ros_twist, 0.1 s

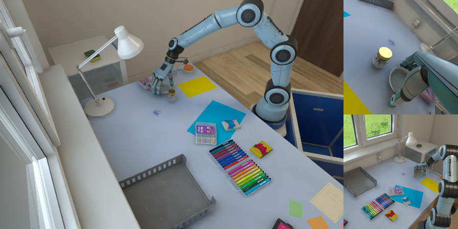R 889 27 24, 0 0 -100, 50 87 0, 108, tips 18 -7 148, 25 118 149, 5 119 149, -15 119 145, -33 117 125. Camera 567 1114 903, 18 -70 -70, -97 -24 -1

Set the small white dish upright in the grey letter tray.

twist: {linear: {x: 0.000, y: 0.000, z: 0.000}, angular: {x: 0.00, y: 0.00, z: 0.00}}
gripper: {position: 0.103}
thumb: {thumb_x: 0.003, thumb_y: 0.029, thumb_z: -0.003}
index: {index_x: 0.000, index_y: -0.028, index_z: 0.003}
middle: {middle_x: 0.000, middle_y: -0.024, middle_z: 0.000}
ring: {ring_x: 0.000, ring_y: -0.025, ring_z: 0.000}
little: {little_x: -0.001, little_y: -0.084, little_z: 0.025}
